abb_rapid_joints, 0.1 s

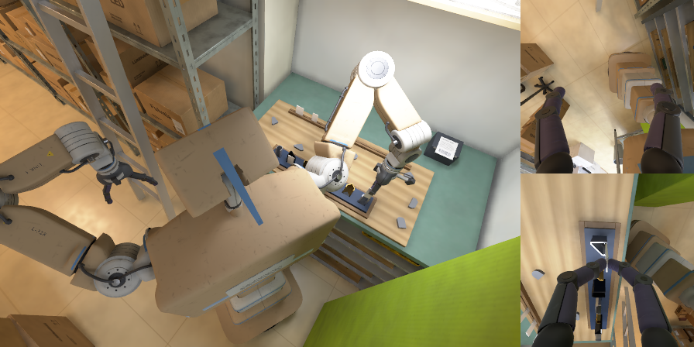R joints 137 38 65 138 57 19 -38, -23 -525 163, -2 4 -100, -47 88 4, 0, tips 0 -8 145, 0 6 146. L joints 132 39 -105 122 -84 34 -99, 318 258 255, 0 0 -100, 0 -100 0, 126, tips 0 75 146, 0 -74 147. Torso joints 541. Base. Camera -215 50 979, 47 -24 -85, -46 -89 0
T_ROB_R: MoveAbsJ [137.5,38.3,65.1,137.7,56.8,19.1,-37.8], vmax, fine, tool0;
T_ROB_R: g_MoveTo 0.0;
T_ROB_R: Set_thumb [0.0,-7.6,145.0];
T_ROB_R: Set_index [0.0,6.2,145.9];
T_ROB_L: MoveAbsJ [132.5,38.8,-104.6,121.8,-83.8,33.7,-99.3], vmax, fine, tool0;
T_ROB_L: g_MoveTo 126.1;
T_ROB_L: Set_thumb [0.0,74.6,146.0];
T_ROB_L: Set_index [0.0,-74.0,146.6];
Set_torso [541.1];
Set_base [0.0,0.0,0.0];

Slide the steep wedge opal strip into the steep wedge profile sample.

T_ROB_R: MoveAbsJ [137.3,39.0,66.0,137.5,56.6,18.1,-37.6], vmax, fine, tool0;
T_ROB_R: Set_thumb [0.0,5.0,138.0];
T_ROB_R: Set_index [0.0,-13.5,135.1];
Set_base [-0.1,-0.2,0.0];
